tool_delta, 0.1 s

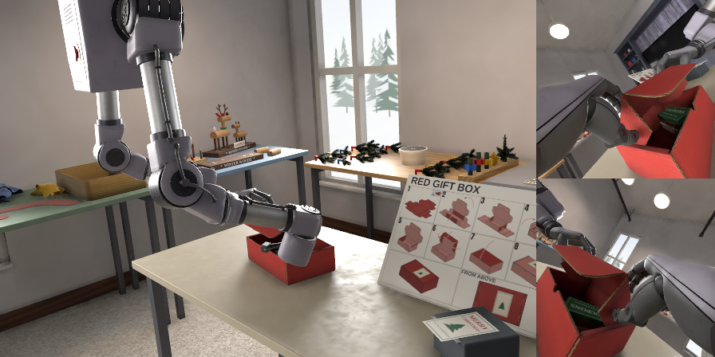R 50 480 1329, 9 66 75, 19 -75 63, 45, tips 15 16 124, 23 76 125, 5 77 125, -11 40 66, -27 37 59. L -51 482 1514, 66 68 -32, -64 73 22, 45, tips 15 -17 125, 23 -77 125, 5 -77 126, -11 -40 66, -27 -38 60. Base. Camera 1366, -2 23 97, 100 9 0

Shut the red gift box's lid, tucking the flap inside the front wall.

R501496479504497505513t500492499i501508500m500507500r500500500l500500500 L505504501490492500499t500500499i500502500m500500500r500500500l500500500
